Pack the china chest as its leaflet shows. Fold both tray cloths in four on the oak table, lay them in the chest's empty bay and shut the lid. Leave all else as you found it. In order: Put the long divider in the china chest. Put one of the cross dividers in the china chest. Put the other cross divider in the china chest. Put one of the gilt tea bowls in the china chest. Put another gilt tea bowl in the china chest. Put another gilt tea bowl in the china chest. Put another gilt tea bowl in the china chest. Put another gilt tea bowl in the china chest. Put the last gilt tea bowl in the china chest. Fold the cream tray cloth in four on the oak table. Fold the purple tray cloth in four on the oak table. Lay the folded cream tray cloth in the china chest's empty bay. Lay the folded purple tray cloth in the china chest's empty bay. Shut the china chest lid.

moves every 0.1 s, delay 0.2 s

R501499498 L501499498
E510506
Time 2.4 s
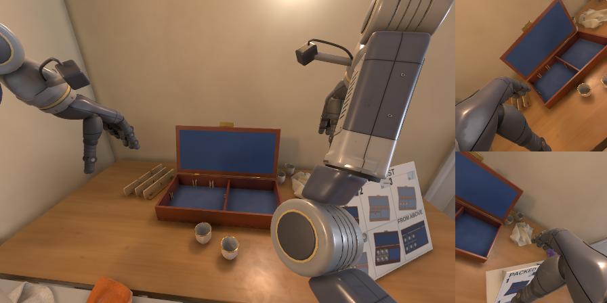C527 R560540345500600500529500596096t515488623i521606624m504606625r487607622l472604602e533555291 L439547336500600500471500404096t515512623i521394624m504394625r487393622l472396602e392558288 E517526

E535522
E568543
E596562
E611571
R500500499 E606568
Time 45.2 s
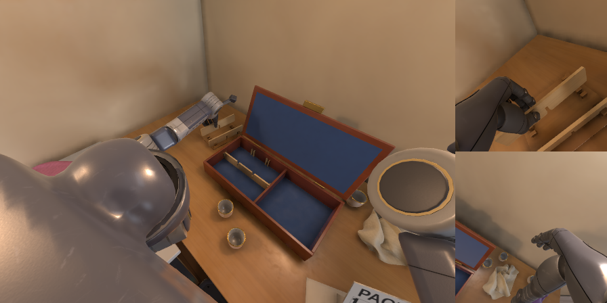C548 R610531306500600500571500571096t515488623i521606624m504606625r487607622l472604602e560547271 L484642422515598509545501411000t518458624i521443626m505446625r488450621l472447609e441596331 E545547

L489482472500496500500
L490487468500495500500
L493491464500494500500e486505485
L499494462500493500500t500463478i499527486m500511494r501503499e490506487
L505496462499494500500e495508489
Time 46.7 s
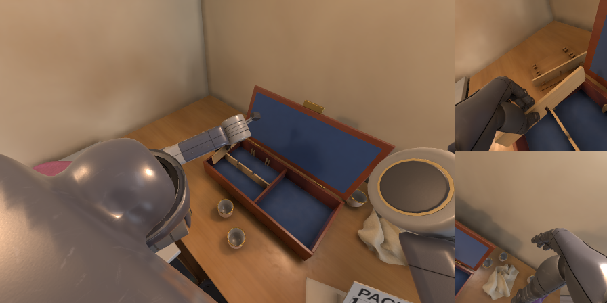C548 R610531306500600500571500571096t515488623i521606624m504606625r487607622l472604602e560547271 L501632371513598512562501422000t517458624i520443626m504447625r488451621l472447609e438605323 E545547

L522503478e518497512
L520503481e512480521
L517503483e511475523
L515504484e513479519
L515504485499499499500e515483515
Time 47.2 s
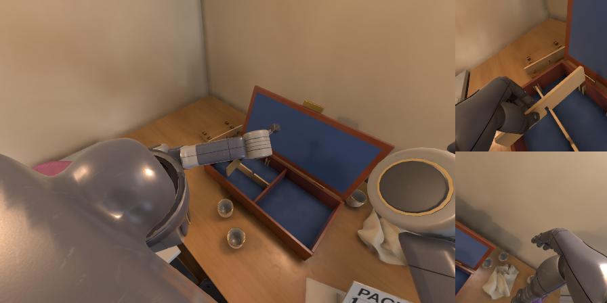C548 R610532306500600500571500571096t515488623i521606624m504606625r487607622l472604602e560547271 L514633359513598513563502422000t517459624i520443626m504447625r488451621l472447609e449603330 E545547

L514503486e516485513
L512503488e514488510
L510502490e512492507
L507501493t497464479e509494505
L504501495e506497503
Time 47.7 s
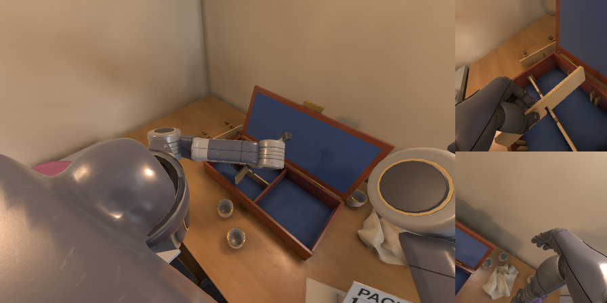C548 R610532306500600500571500571096t515488623i521606624m504606625r487607622l472604602e560547271 L522636352513598512564501423000t517459624i520443626m504447625r488451621l472447609e456594338 E545547

L502500497
hold
hold
L500499499501501501500e501496502
L500499498501502501500e501492504
L500499498501502501500e501490505
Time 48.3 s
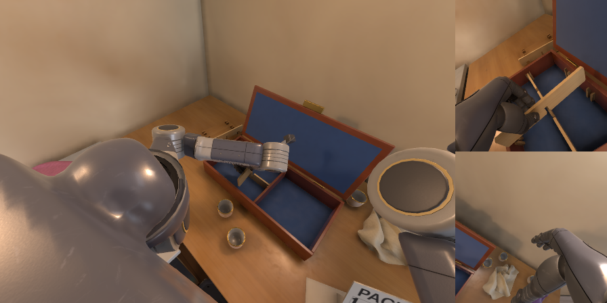C548 R610531306500600500571500571096t515488623i521606624m504606625r487607622l472604602e560547271 L523636351513598512564501423000t516459624i520443626m504447625r488451621l472447609e459592340 E545547

L500500498502503501500t496464479i498527485e503490504
L500500498503504501500
L500500498503504502500
L500500498503504502500i497525487r501506497
L500500498503504502500
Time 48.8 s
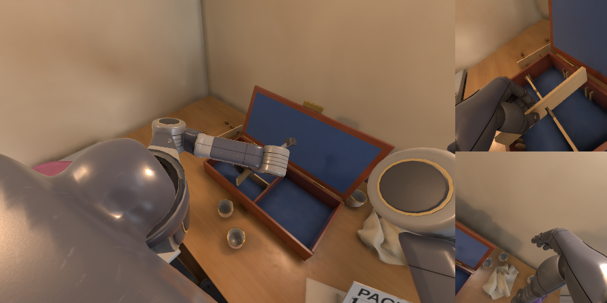C548 R610532306500600500571500571096t515488623i521606624m504606625r487607622l472604602e560547271 L523637351512598515560505420000t516459624i522444625m504447625r488450621l472447609e459588341 E545547

L500500498503504502500
L500500498503504502500
L500500498503503502500
L500499498502503502500
L500499498502502501500
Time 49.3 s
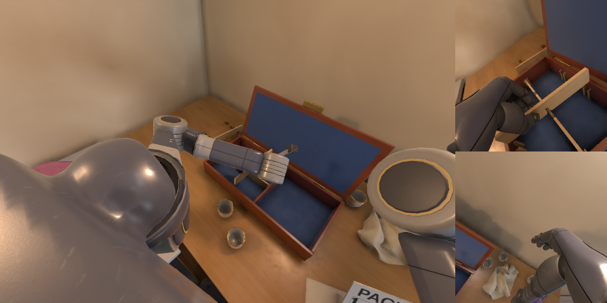C548 R610532306500600500571500571096t515488623i521606624m504606625r487607622l472604602e560547271 L523637350509598519553511416000t516460624i522444625m504447625r488450622l472447609e460587342 E545547

hold
L500500499501501500500
hold
hold
hold
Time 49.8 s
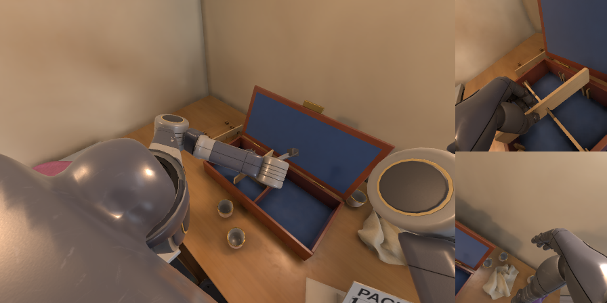C548 R610532306500600500571500571096t515488623i521606624m504606625r487607622l472604602e560547271 L523638350508597522550515415000t516460624i522444625m504447625r488450622l472447609e461586342 E545547

hold
L499499499499499500500
Lr501508496
L500499499499498500500
L500499499499498499500
L500500499498498499500
L500500499498498499500
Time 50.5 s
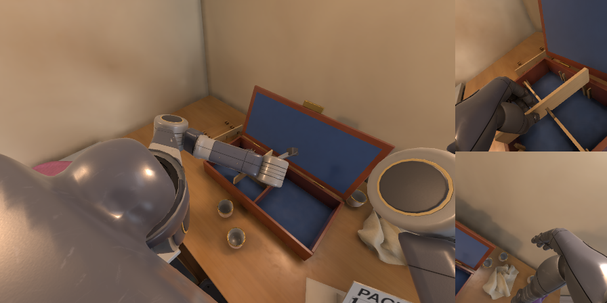C548 R610532306500600500571500571096t515488623i521606624m504606625r487607622l472604602e560547271 L523638351508598520551514415000t516460624i522444625m504447625r487450621l472447609e461586342 E545547

L500500499499497500500e502500501
L499499499499497500500e502499501
L500499499499498499500e501500500
L500501499499498499500
L500503499499499500500
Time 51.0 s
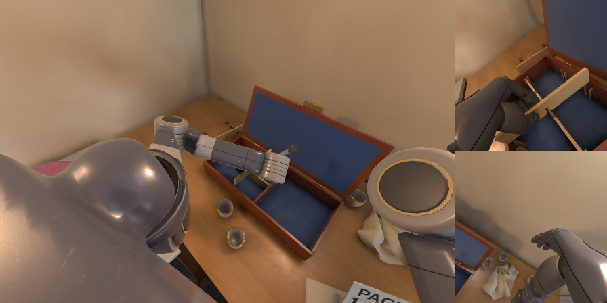C548 R610532306500600500571500571096t515488623i521606624m504606625r487607622l472604602e560547271 L523638351508598518555510417000t516460624i522444625m504447625r487450621l472447609e461587342 E545547

L500504499
L500504499500500500500
L499504498
L500505498
L500505499
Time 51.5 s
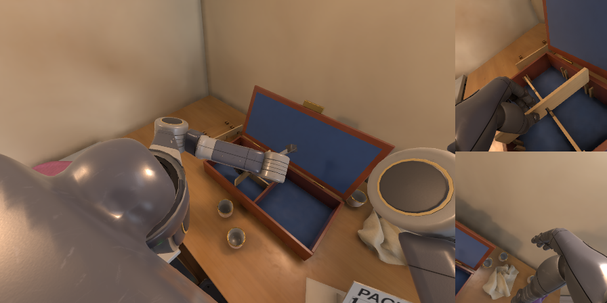C548 R610531306500600500571500571096t515488623i521606624m504606625r487607622l472604602e560547271 L523640351509598516557509418000t516460624i522444625m504447625r487450621l472447609e461588342 E545547

L500504499
L500502499
hold
L500500498
hold
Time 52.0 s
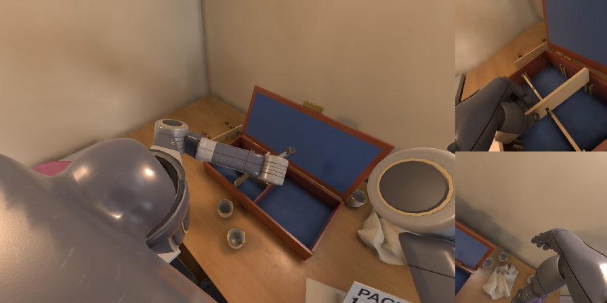C548 R610531306500600500571500571096t515488623i521606624m504606625r487607622l472604602e560547271 L523642351509598516557509418000t516460624i522444625m504447625r487450621l472447609e461589341 E545547

hold
hold
L500500499
hold
L500502499
L499504499500500499500
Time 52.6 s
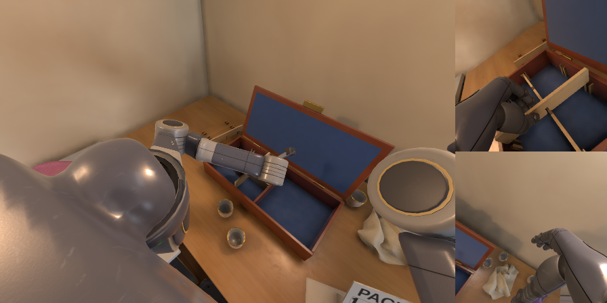C548 R610531306500600500571500571096t515488623i521606624m504606625r487607622l472604602e560547271 L523643351509598516557509418000t516460624i522444625m504447625r487450621l472447609e461589341 E545547

L499505499i497526486m500510494r502509495
L500505498
L501505498
L500505498
L499505499
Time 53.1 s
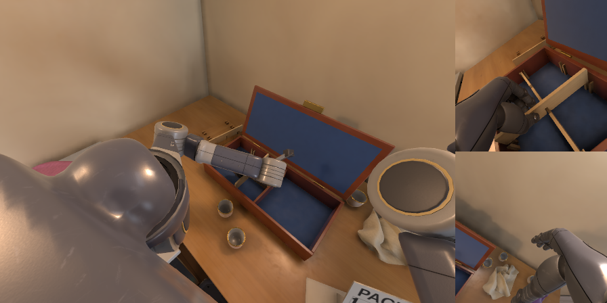C548 R610531306500600500571500571096t515488623i521606624m504606625r487607622l472604602e560547271 L523646351510598516557508418000t516460624i521444625m503447624r487451621l472447609e460591341 E545547

L499505499m502509496e501499501
L500506498
L500506498
L500506498
L499506499
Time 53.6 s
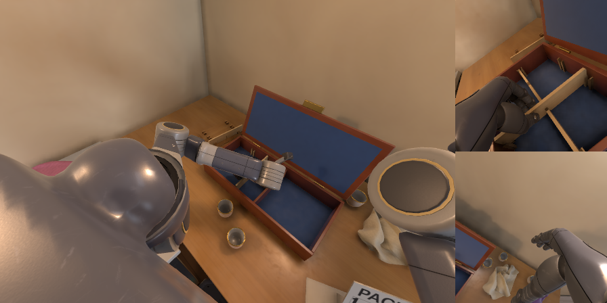C548 R610531306500600500571500571096t515488623i521606624m504606625r487607622l472604602e560546271 L523649351510598516557508418000t516460624i521444625m504447625r487451621l472447609e460591340 E545547

L499506499
L499507499
L499507499
L499506499
L499504499
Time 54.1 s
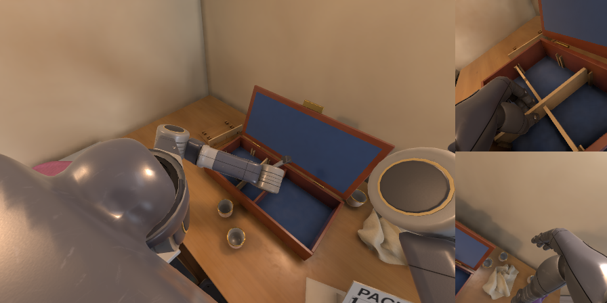C548 R610531306500600500571500571096t515488623i521606624m504606625r487607622l472604602e559546271 L523653351510598516557508418000t516460624i521444625m504447625r487451621l472447609e460593340 E545547

L500502499
hold
L500502499500500500500
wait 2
Lt497480491i499514494m501505497r501504498
Lt499500500i500501500m500501500r500501500
Lt500501500i500498500m500498500r500498500l500498500
L500502499t500502500i500497500m500497500r500497500l500497500
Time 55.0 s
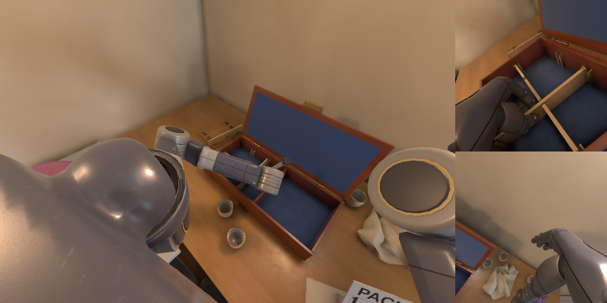C548 R610531306500600500571500571096t515488623i521606624m504606625r487607622l472604602e560547271 L523654351510598517557508418000t516460624i521444625m504447625r487451621l472447609e460594340 E545547

Lt500502500i500496500m500496500r500495500l500495500
L500500499t500508500i500492500m500491500r500489500l499490500
Lt499513499i500490500m500488500r500485500l500488500
Lt499510499i500493500l500490500
Lt499505500r500492501l501492500
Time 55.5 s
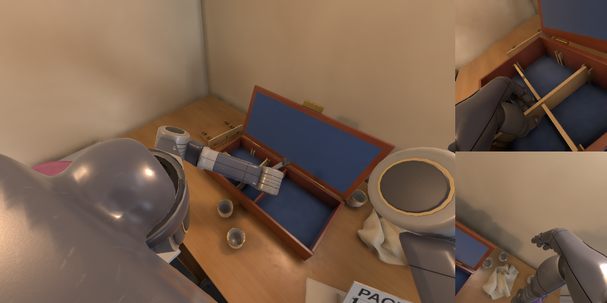C548 R610531306500600500571500571096t515488623i521606624m504606625r487607622l472604602e560546271 L523655351510598516557508418009t516465625i521439625m504442625r487445621l472442609e460594339 E545547

hold
hold
hold
L500495499
L500491499
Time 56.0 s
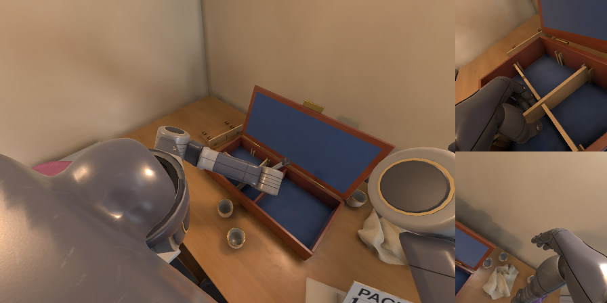C548 R610531306500600500571500571096t515488623i521606624m504606625r487607622l472604602e560546271 L523655351510598517557508418027t515474624i521432625m504432625r487432622l473429609e460594339 E545547

L500484499e501492504
L500478499e501489505
L500473499e500489504
L499470500e499489504
L496473504500501500500e494487504
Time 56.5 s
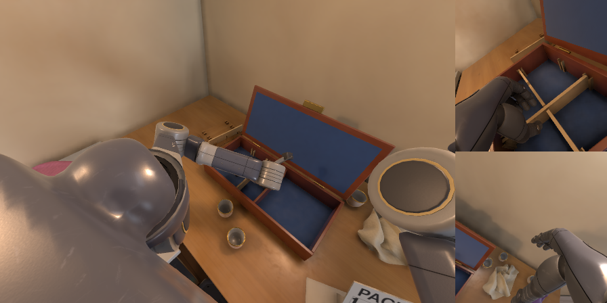C548 R610531306500600500571500571096t515488623i521606624m504606625r487607622l472604602e560547271 L523647351510598517557508418027t515474624i521432625m504432625r487432622l473429609e460591340 E545547

L492477509500502500500e487485503
L486482517500502499500
L481488523499503498500
L477492528499504498500
L475493531499504499500e463484489
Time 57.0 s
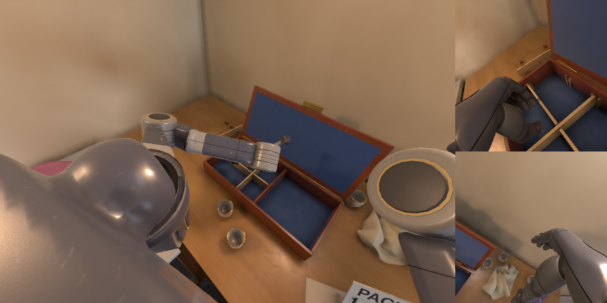C548 R610532306500600500571500571096t515488623i521606624m504606625r487607622l472604602e559547271 L518635357511598516554507416027t515474624i521432625m504432625r487432622l473429609e454584342 E545547

L474494532499504499500e466482488
L475495532499505498500
L475495532499505498500
L475495532499504499500e477490486
L476496533499504499500e482491488
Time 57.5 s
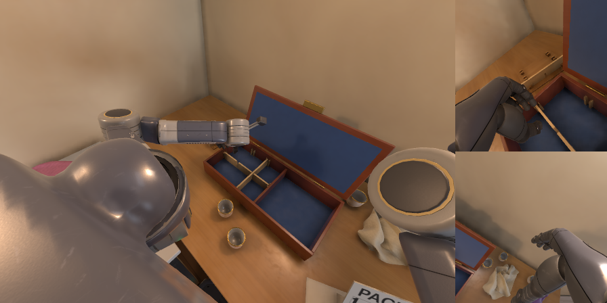C548 R610531306500600500571500571096t515488623i521606624m504606625r487607622l472604602e560547271 L505632375516598511547503412027t515474624i521432625m504432625r487432622l473429609e434576334 E545547

L478497533499503498500e486494490
L483500534499502498500
L490504535500502499500
L496509536
L500511536e516504512
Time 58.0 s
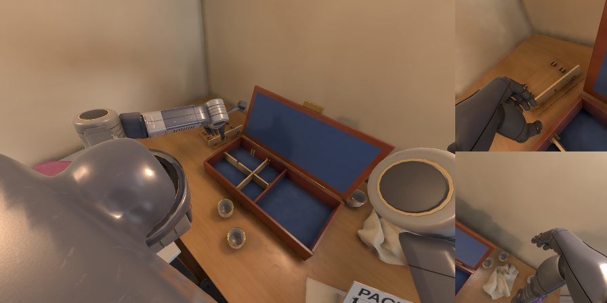C548 R610531306500600500571500571096t515488623i521606624m504606625r487607622l472604602e560547271 L493632394519598508541499409027t515474624i521432625m504432625r487432622l473429609e425572329 E545547

L502511532
L503510527
L502507519
L501504511
L501501504
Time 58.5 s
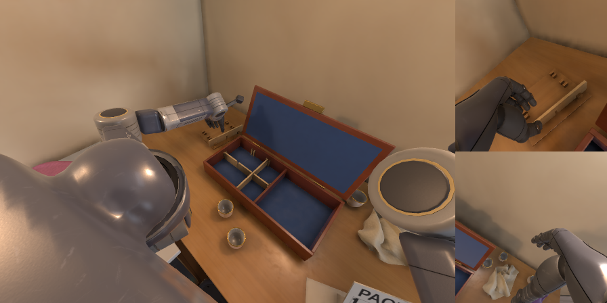C548 R610531306500600500571500571096t515488623i521606624m504606625r487607622l472604602e560547271 L493638412519598508541499409027t515474624i521432625m504432625r487432622l473429609e432575334 E545547

hold
hold
L500501498
L500504499
L501509500500499500500
L502513500500498500500
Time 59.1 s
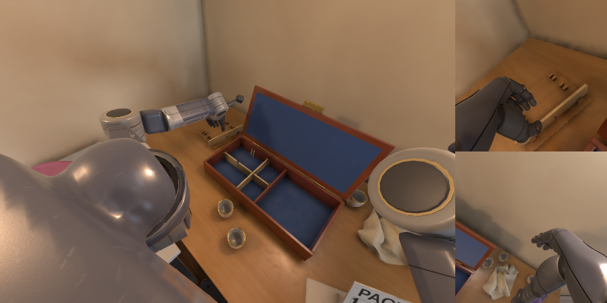C548 R610531305500600500571500571096t515488623i521606624m504606625r487607622l472604602e560547271 L494639415519598508541500409027t515474624i521432625m504432625r487432622l473429609e435576335 E545547

L503516499501498500500e508506503
L502517499501498500500
L501516499
L500515499
L500512499
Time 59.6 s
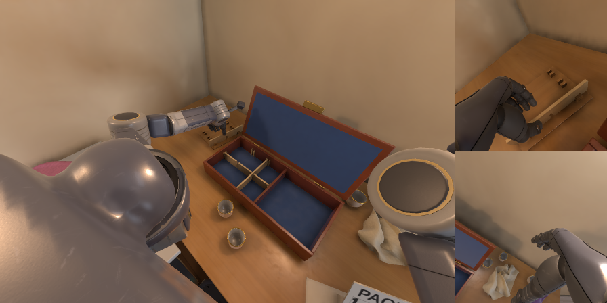C548 R610532306500600500571500571096t515488623i521606624m504606625r487607622l472604602e560547271 L494647415519598509543500410027t515474624i521432625m504432625r487432622l473429609e437580336 E545547

L500511498
L500507499
L500504499
hold
hold
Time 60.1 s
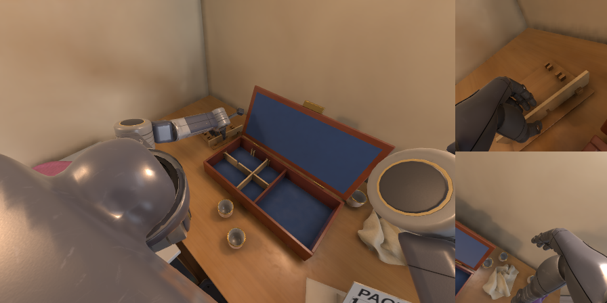C548 R610532306500600500571500571096t515488623i521606624m504606625r487607622l472604602e560547271 L494654415519598509544500410027t515474624i521432625m504432625r487432622l473429609e439584335 E545547

hold
Lt500494500i500504500m500504501r500506500l500505500
hold
Lt500494500i500505500m500504500r500506500l500505500
Lt500495500i500505500m500506500r500506500l500506500
Lt500495500i500505500m500506500r500506500l500506500
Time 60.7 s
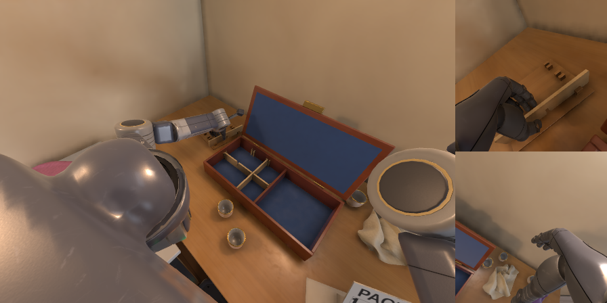C548 R610532306500600500571500571096t515488623i521606624m504606625r487607622l472604602e560547271 L494655415519598509544500410021t515470625i521435625m504435626r487436622l473433610e439584335 E545547

Lt500495500i500505500m500505500r500506500l500506500
Lt500495500i500505500m500506500r501506500l500506500
Lt500495500i500505500m500506500r501506500l500506500
Lt500497500i500505500l500506500
Lt500498499i500502499m500501499r500503499
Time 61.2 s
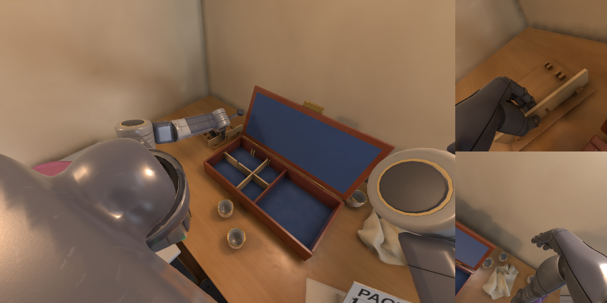C548 R610532306500600500571500571096t515488623i521606624m504606625r487607622l472604602e560547271 L494655415519598509544500410007t515463625i521442625m504442626r487444622l472441610e439584335 E545547

Lt502482492i499509496m500503497
Lt504466483i499516492m501507495
Lt506458475i498523489m501511494
Li498524488r501506497
Lt505462477
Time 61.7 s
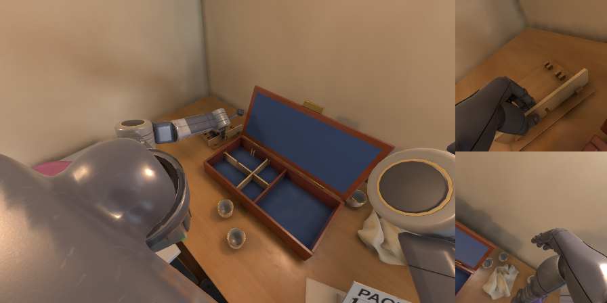C548 R610532306500600500571500571096t515488623i521606624m504606625r487607622l472604602e560547271 L494655415519598509544500410000t516460624i521443625m504446625r488449621l472447610e439584335 E545547

Lt504463477
hold
hold
L500497498
L500496498
L500493499
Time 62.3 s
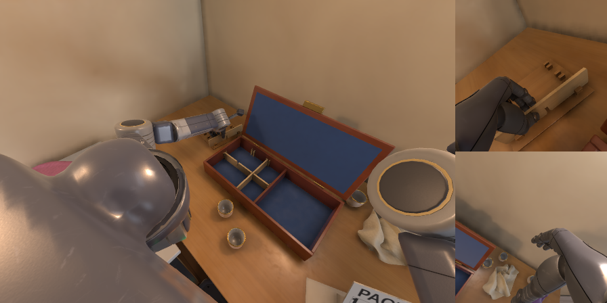C548 R610532306500600500571500571096t515488623i521606624m504606625r487607622l472604602e560547271 L495655415519598509544500410000t517459623i522443626m505446625r488449621l472447610e439584335 E545547

L500491498
L498487497e498492502
L496484496500499500500e496491501
L494481495e493490499
L492479493500499500500t503463478i498525487
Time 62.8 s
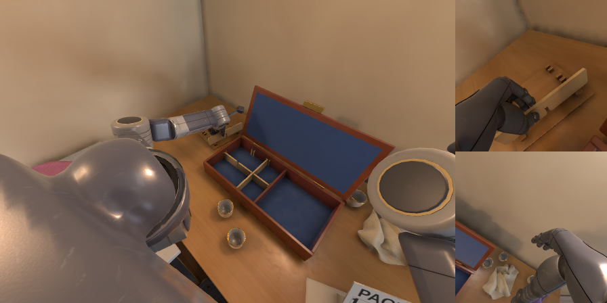C548 R610532305500600500571500571096t515488623i521606624m504606625r487607622l472604602e560547271 L494650415519598509544500410000t517459623i522443626m505446625r488449621l472447610e438582335 E545547

L489477491
L487477488500498500500
L486478486500497500500
L486481483500497500500e485490491
L486484480500497500500e483489489
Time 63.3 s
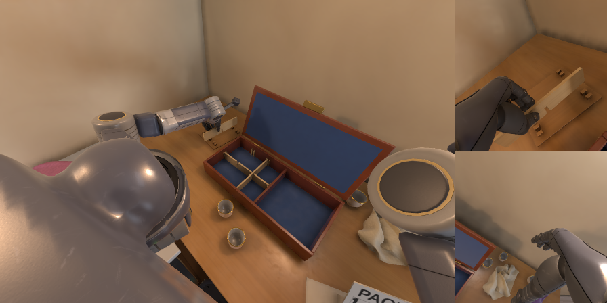C548 R610532305500600500571500571096t515488623i521606624m504606625r487607622l472604602e560547271 L488639410518598510547500412000t516458623i520443625m505446624r488451620l472447610e431577332 E545547

L486488477500497500500
L489491475500497500500
L493494474500496500500
L499497474500496500500t502464479i499526487
L505499474e497499497
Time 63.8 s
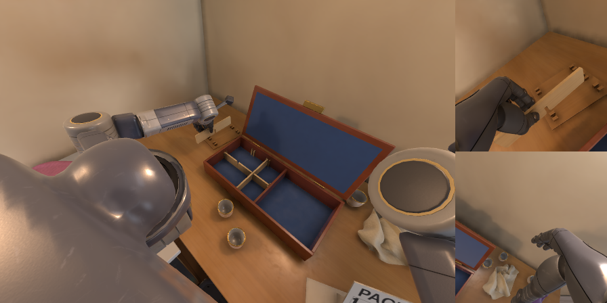C548 R610531306500600500571500571096t515488623i521606624m504606625r487607622l472604602e560547271 L481632399518598512552501415000t516458623i520443625m505446624r488451620l472447610e422573326 E545547

L510499475500498500500e501499501
L514499476e504501504
L519500476499499500500
L521500477499499500500
L521501479500499500500
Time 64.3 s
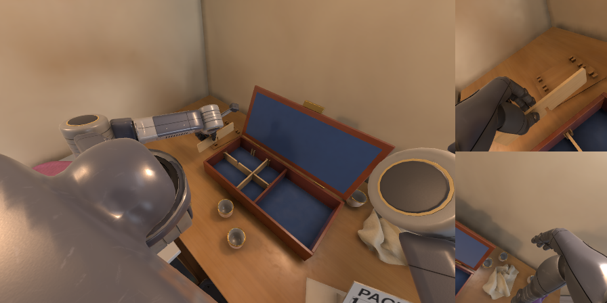C548 R610532306500600500571500571096t515488623i521606624m504606625r487607622l472604602e560547271 L486632386517598512556501417000t516459623i522443626m505446624r488450621l472447610e420573324 E545547

L520501480e514505511
L518501482e515503511
L517502483e514504510
L515503485e514504509
L513502487
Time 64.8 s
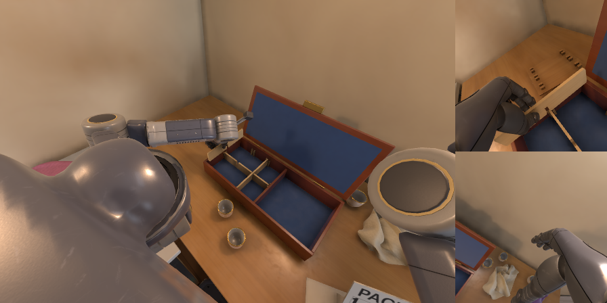C548 R610531306500600500571500571096t515488623i521606624m504606625r487607622l472604602e560547271 L497633375517598512557501418000t516459623i522443626m505446624r488450621l472447610e427576329 E545547

L512502488
L511503489
L510502490500499500500
L510502490t501464479
L508502492
